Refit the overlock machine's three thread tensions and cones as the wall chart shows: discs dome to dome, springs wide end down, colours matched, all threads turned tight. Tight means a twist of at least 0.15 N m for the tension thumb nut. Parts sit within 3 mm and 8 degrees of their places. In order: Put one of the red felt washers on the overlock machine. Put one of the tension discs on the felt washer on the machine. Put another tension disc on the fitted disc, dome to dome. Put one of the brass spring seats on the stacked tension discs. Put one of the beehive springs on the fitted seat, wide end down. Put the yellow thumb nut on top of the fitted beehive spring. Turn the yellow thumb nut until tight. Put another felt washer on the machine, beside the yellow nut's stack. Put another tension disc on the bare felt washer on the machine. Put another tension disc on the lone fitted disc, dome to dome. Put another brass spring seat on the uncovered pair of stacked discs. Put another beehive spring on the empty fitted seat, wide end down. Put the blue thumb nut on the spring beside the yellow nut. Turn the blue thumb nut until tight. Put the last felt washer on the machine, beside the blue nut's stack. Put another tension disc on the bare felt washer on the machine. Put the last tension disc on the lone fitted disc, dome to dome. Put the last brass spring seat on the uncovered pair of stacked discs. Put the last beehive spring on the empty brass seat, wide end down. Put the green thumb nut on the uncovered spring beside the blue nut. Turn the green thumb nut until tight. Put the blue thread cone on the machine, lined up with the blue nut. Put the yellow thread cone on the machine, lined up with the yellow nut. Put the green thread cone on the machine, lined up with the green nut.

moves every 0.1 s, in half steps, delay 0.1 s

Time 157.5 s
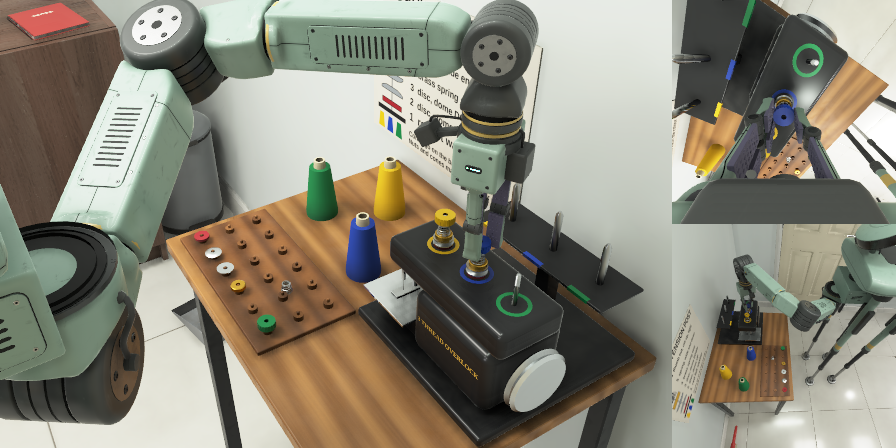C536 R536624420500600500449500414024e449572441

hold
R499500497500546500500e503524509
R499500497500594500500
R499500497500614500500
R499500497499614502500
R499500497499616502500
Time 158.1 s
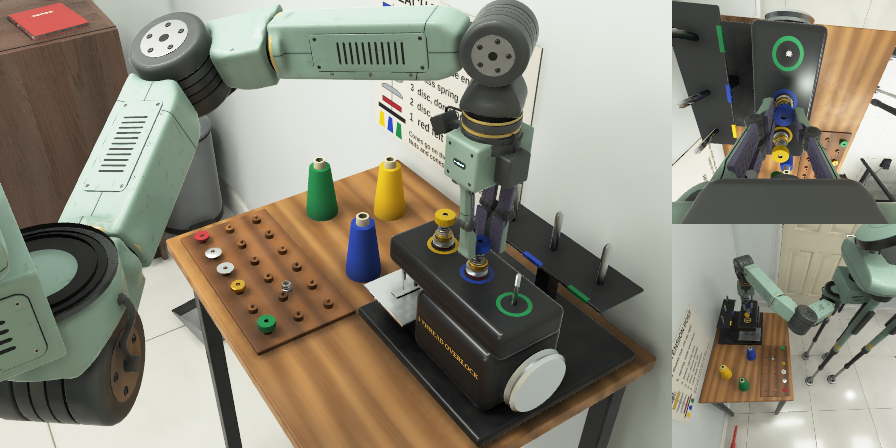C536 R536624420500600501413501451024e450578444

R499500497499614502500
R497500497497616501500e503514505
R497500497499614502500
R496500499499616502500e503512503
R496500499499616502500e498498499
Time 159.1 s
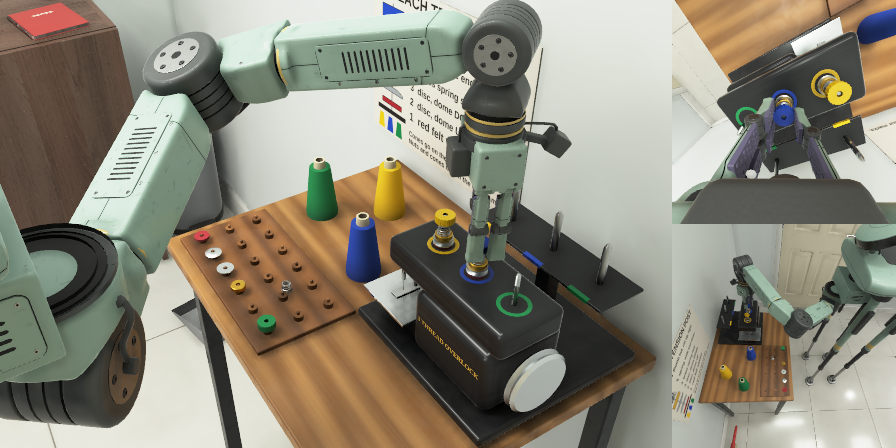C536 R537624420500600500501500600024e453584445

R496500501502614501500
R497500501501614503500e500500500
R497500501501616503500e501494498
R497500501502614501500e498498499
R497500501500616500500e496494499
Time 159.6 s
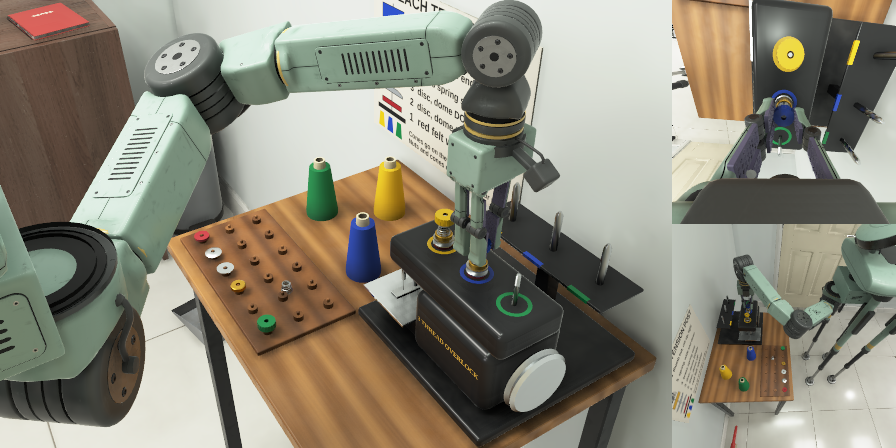C536 R537624419500600500586500550024e453584445

R497500501500616500500
R497500501502612501500e500500500
R498500499502614501500e501496498
R498500499502614501500e500500500
R498500499500614500500e498496499
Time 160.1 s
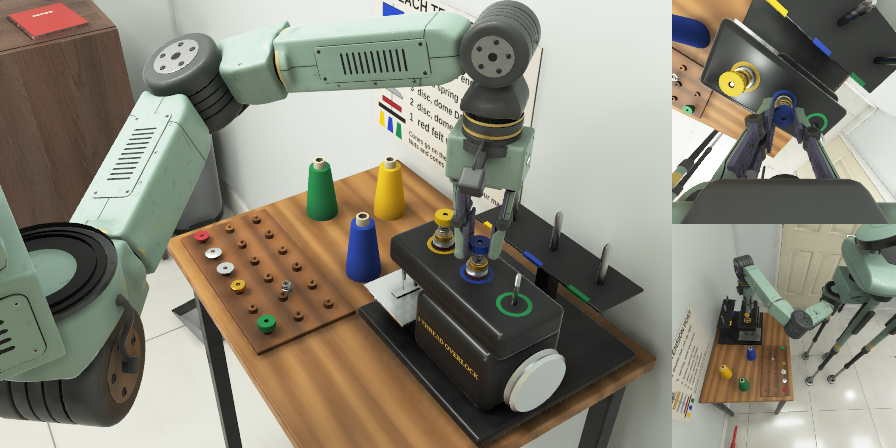C536 R537624419500600500587500450024e452584445

R498500499500612500500
R498500499500610500500
R498500499500606500510
R498500499500572500508e506512502
R501500498500524500500
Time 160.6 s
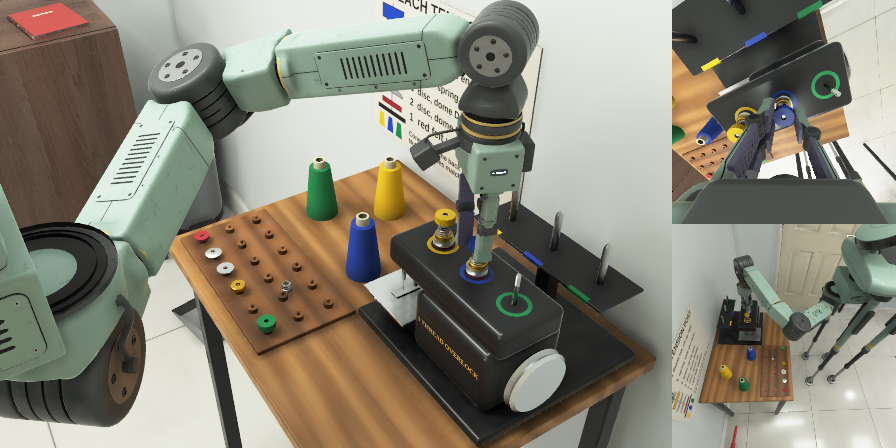C536 R536624420500600500511500401024e453588446

R500500500500462500500
R500500500500416500500
R500500500500394500500
R502500501500390500500
R502498501500390500500
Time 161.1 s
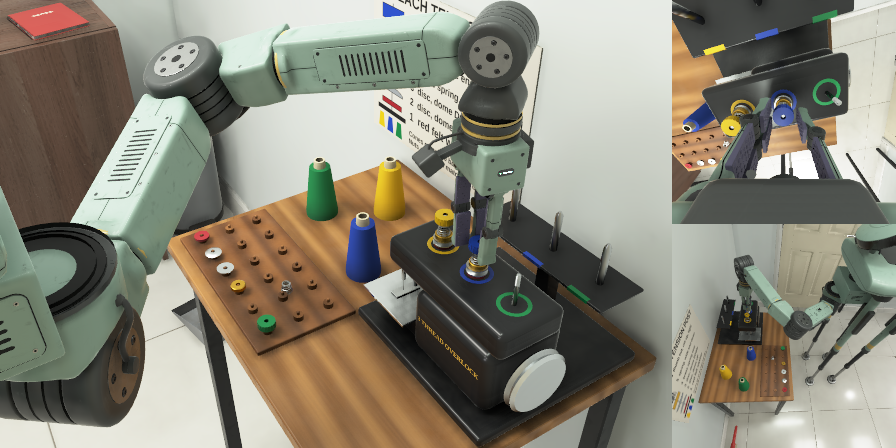C536 R536624419500600500539500408032e452584445

R502500501500392500500
R502500501498390499500
R501500503498392499500
R500498500500390500500e497488495
R500500500500390500500
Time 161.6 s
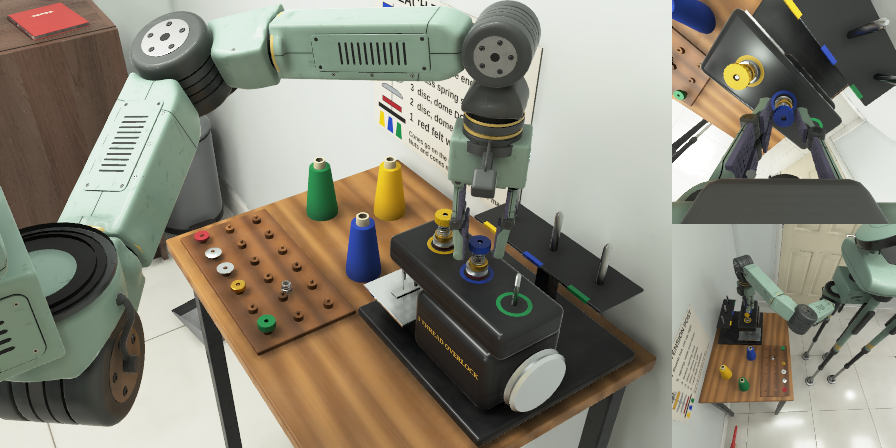C536 R537624419500600500597500474032e450576443

R502500501500392500500e499502502
R499500502500390500500
R500500500500390500500e499502502
R499500502500388500500e497502501
R499500502500392500500e499506502
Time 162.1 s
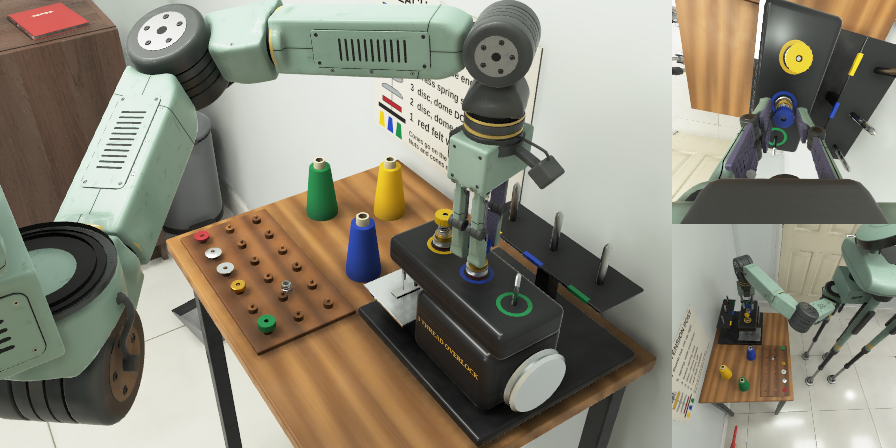C536 R537624420500600500565500576032e450575442

R499500502500392500500e497502501
R500500500500390500500e496496499
R498500499500390500500e498500499
R498500499500390500500e496500501
R498500499500390500500e499506504
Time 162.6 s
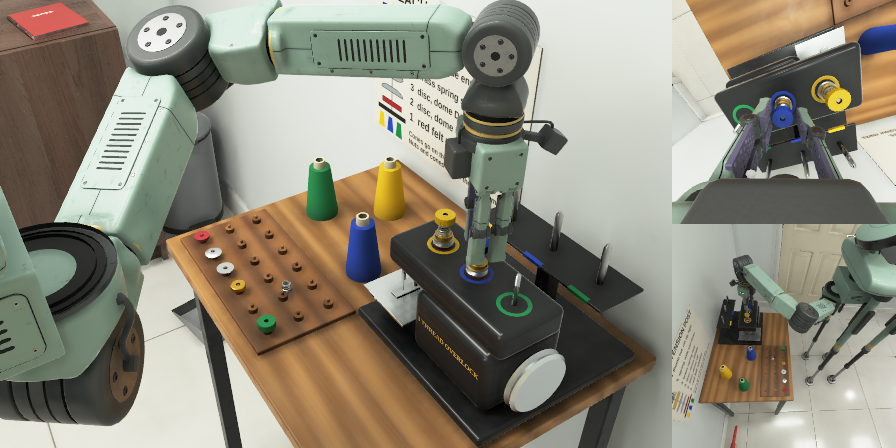C536 R537624420500600500481500598032e450575442

R500500500500392500500
R500500500500390500500e500502500
R498498499500392500500e500502500
R498500499500392500500e501510504
R498500499500392500500
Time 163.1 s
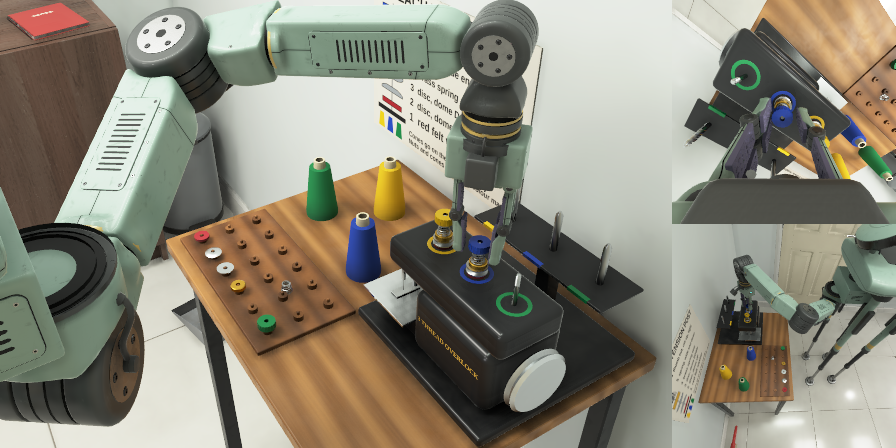C536 R536624420500600500406500534032e450575442

R501502498500390500500e500500500
R500500500500392500500e502502501
R500500500498398499486
R500500500500432500500
R501500498500470500500
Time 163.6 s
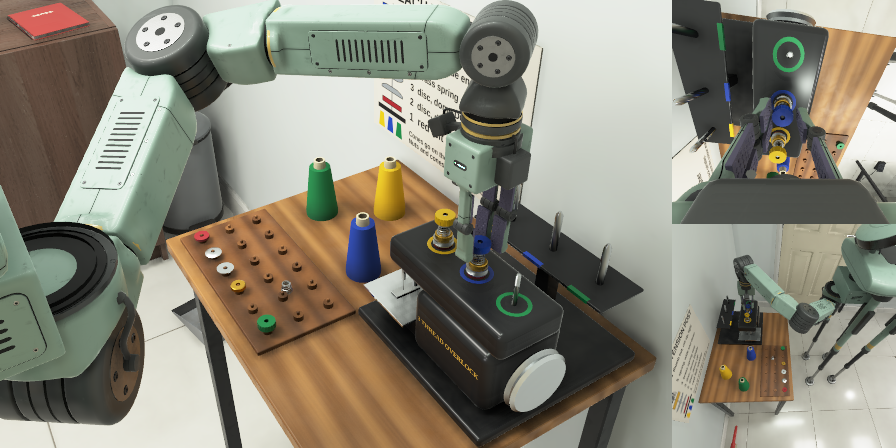C536 R536624420500600500420500439032e449574442

R499500497500492500500
hold
hold
R498500499499546502500
R498500499499590502500e508536513
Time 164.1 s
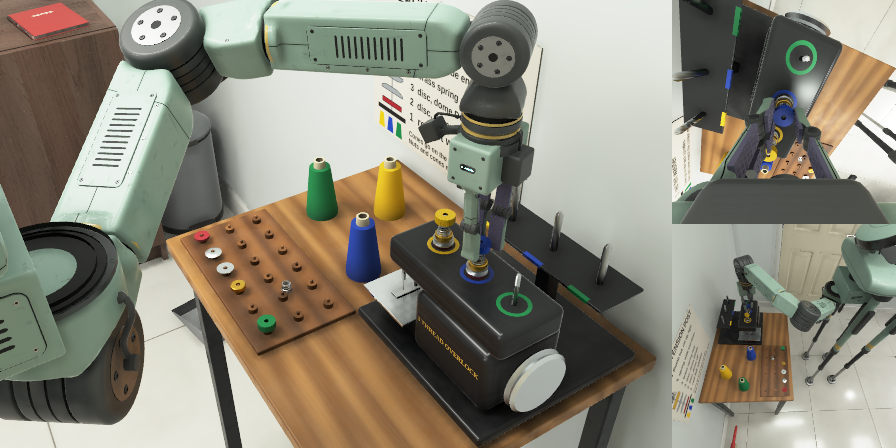C536 R536624420501600500436501423024e449572441

R498500499499608502500
R498500499499610502500
R498500499500612500500
R498500499500612500500
R496500499499612502500
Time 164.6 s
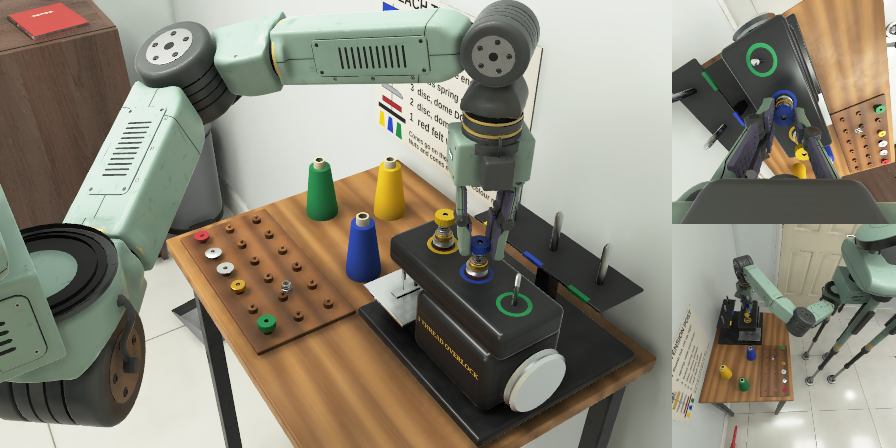C536 R537624420500600500400500502024e451581444

R496500499499612502500e503508503
R496500499499610502500
R496500499499612502500e500500500
R496500499499610502500e499494497
R496500499502612501500
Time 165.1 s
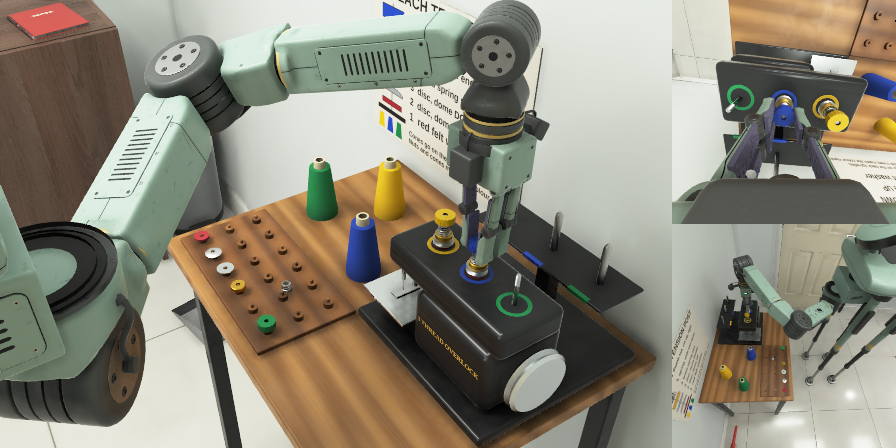C536 R537624420500600500448500585024e452584445

R496500499502612501500e498496499
R498500499499610502500
R497500501499614502500e501496498
R497500501502612501500e499492497
R497500501502610501500
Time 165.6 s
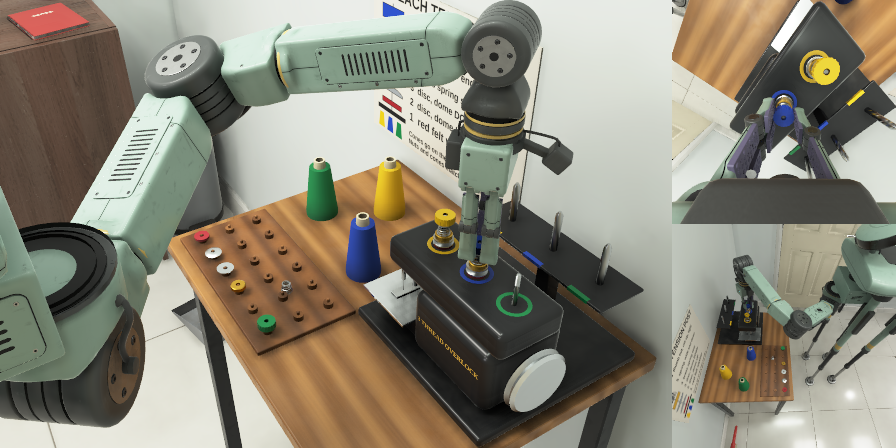C536 R537624420500600500544500590024e453584445

R498500499502610501500e498496499
R498500499500610500500
R498500499500608500500e504506501
R498500499500610500500e501494498
R498500499502608501500
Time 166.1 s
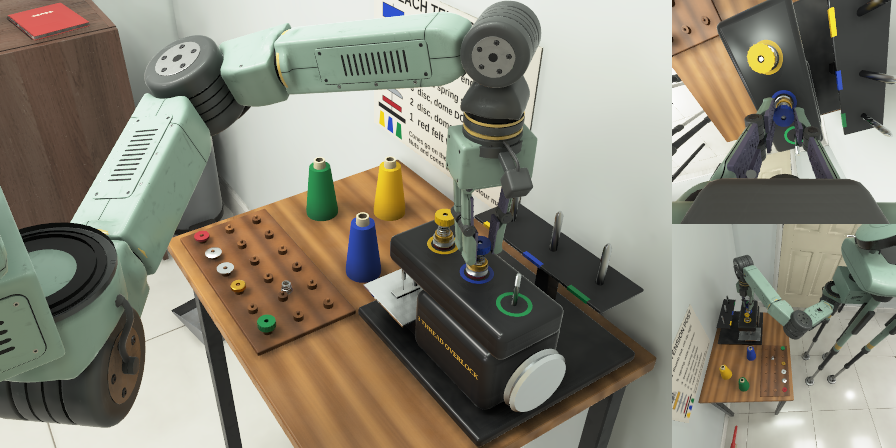C536 R537624419500600500599500511024e453585445

R498500499502608501500e500500500
R498500499500608500500e496494499
R498500499500608500500
R498500499500610500500e500500500
R498500499500610500500e501496498
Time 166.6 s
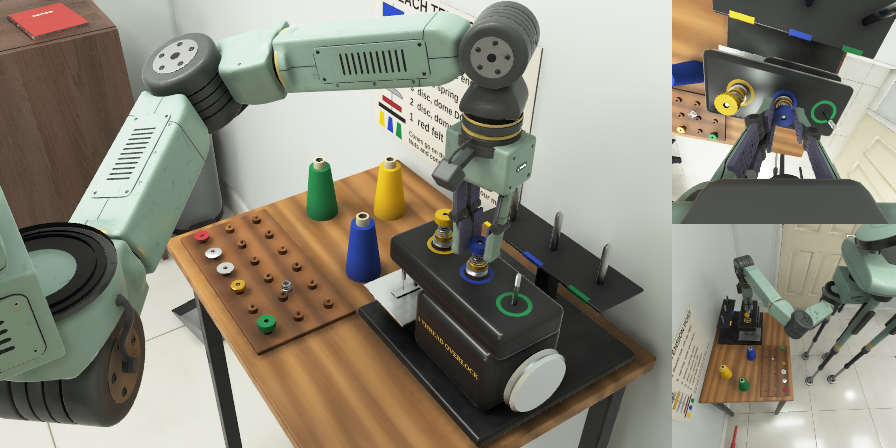C536 R537624419501600500563500422024e452585446

R500500500500602500504
R498500499500566500500
R499500497500524500500
R501500498
hold
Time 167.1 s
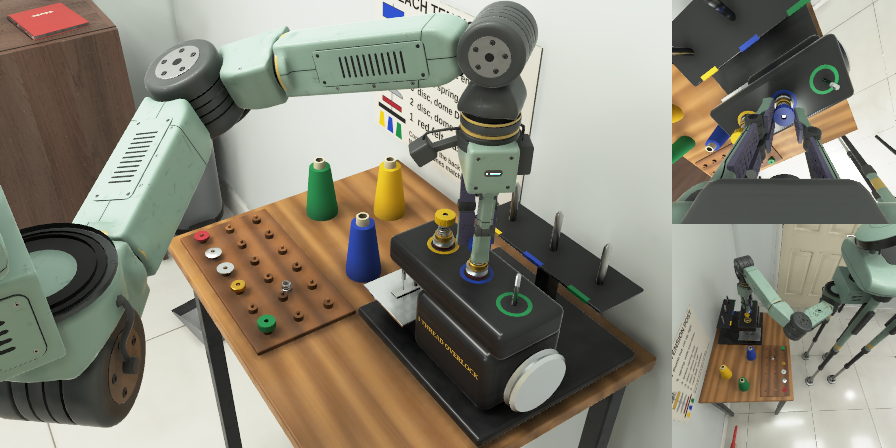C536 R536624420501600500500500400024e452586446

hold
hold
R501500498500518500500
R501500498500532500500
R501500498500524500500
R499500497499510502500
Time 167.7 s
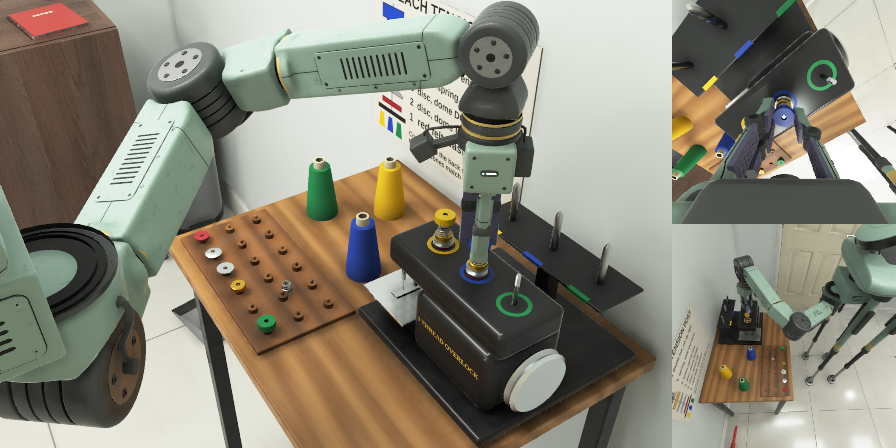C536 R536624420500600500485500401024e453587446

hold
hold
R499500497500500500512
hold
hold
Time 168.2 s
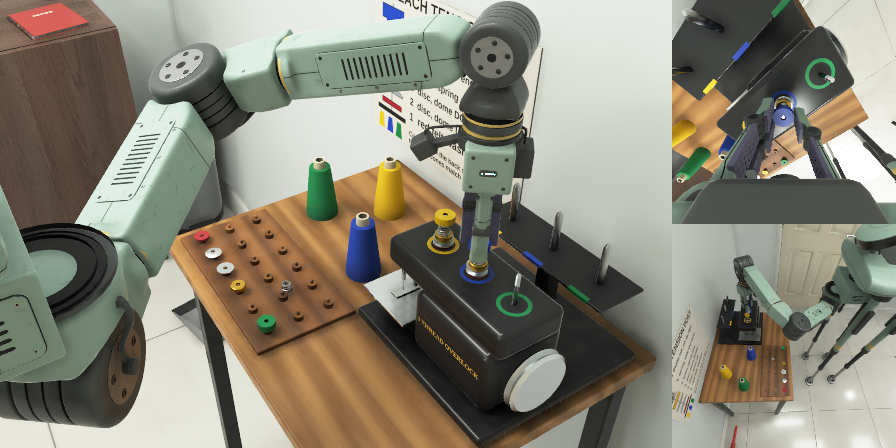C536 R536624419500600500483500401027e453587446

hold
hold
hold
R500492500500494500500
R499478502500486500500
R490464505500480500500
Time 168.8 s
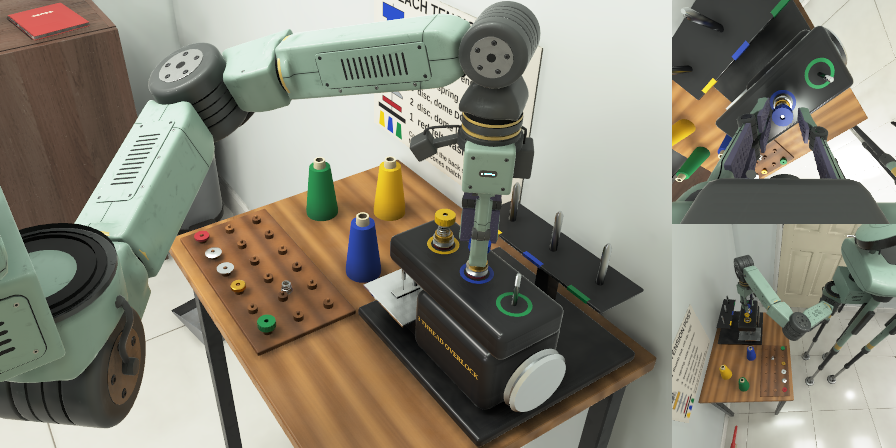C536 R536624419500600500485500401036e453587446

R474456515500478500500
R452462531500478500500
R428478548500478500500
R410498557500478500500
R405512562500476500500e393508506
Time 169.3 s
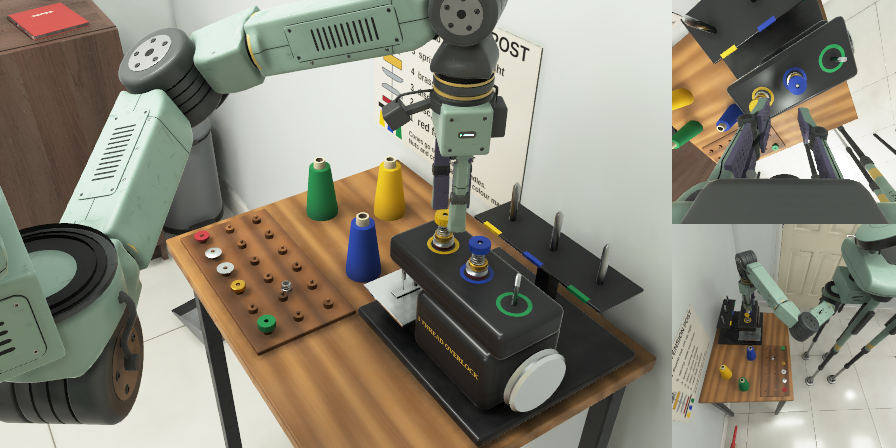C536 R526615426500600500504500400036e443583446

R405522560499476502500e387492493
R408526559499478502500e391492486
R407532561499478502500e400508485
R408536559499478502500
R410538557500478500500
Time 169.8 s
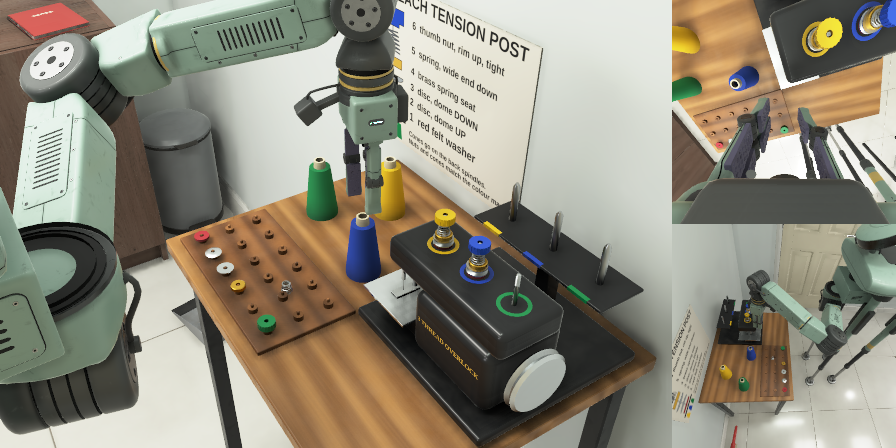C536 R501621442500600500526500403036e414584445

R410538557500478500500
R413540556499478502500
R413544556499478502500
R413546556500478500500
R413546556502478501500
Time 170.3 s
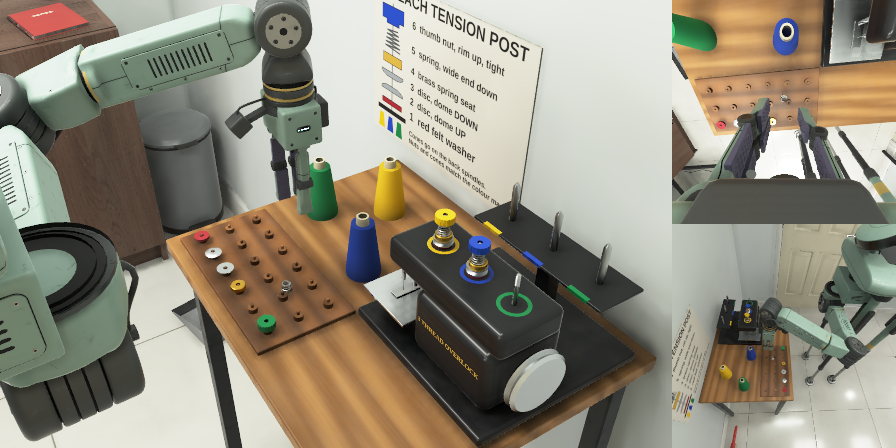C536 R477632457500600500545499411036e391594439

R415548555501476503500
R415550555499476502500
R415552555500478500500
R413556554502478501500
R421554550502478501500
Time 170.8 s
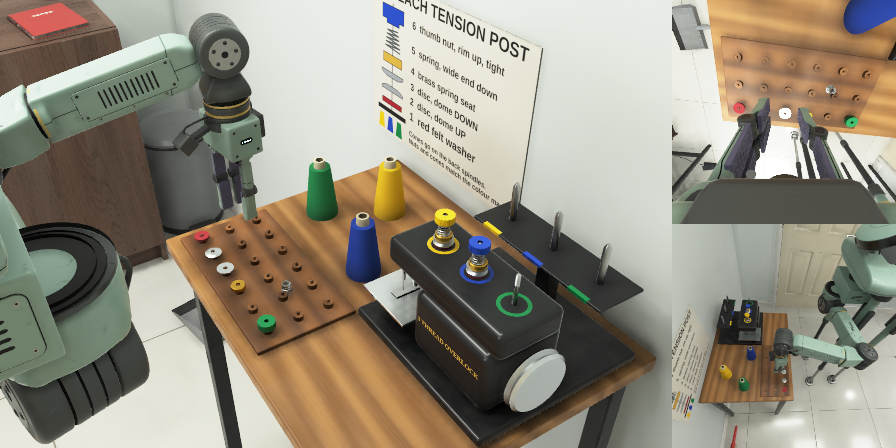C536 R454645472501600499563499422036e376603430

R431552545502478501500
R442550538501476503500
R457544528501478503500
R473536519500478500500
R489526509500478500500
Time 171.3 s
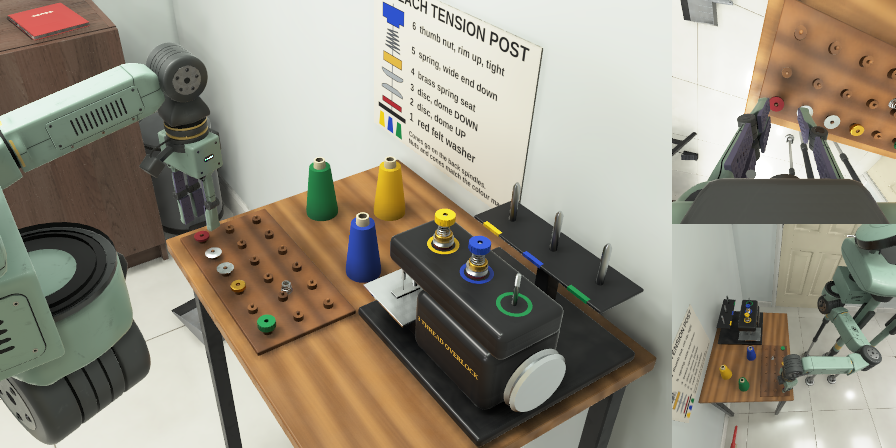C536 R437658483500600500576500436036e369610424

R497516501502482501500
hold
hold
hold
R500512500
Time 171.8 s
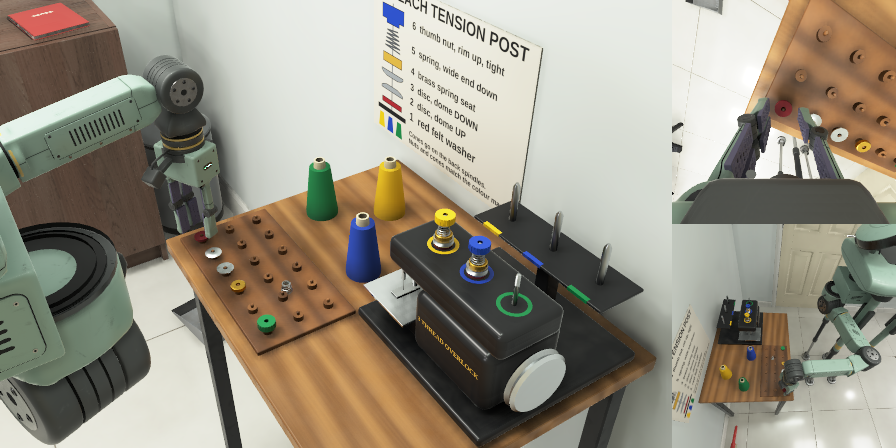C536 R435663484500600500585500447036e369612423

R500522500
R500520500
R500508500500500500481
R500502500
hold
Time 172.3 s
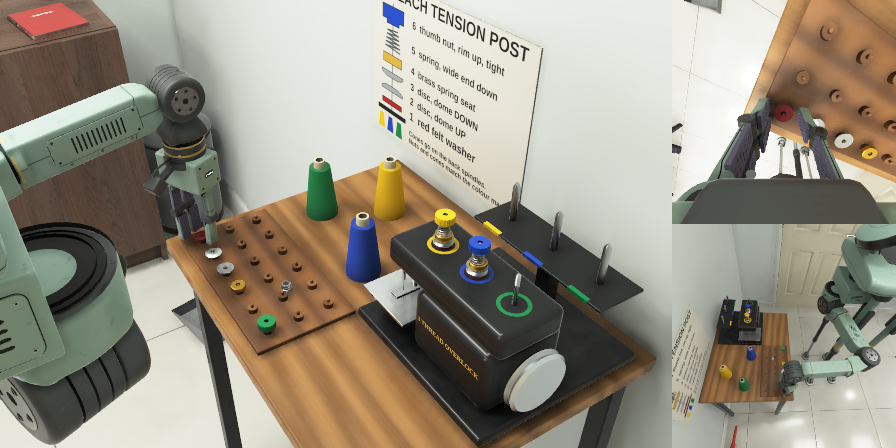C536 R435666484500600500585500447036e369613423

hold
hold
hold
hold
hold
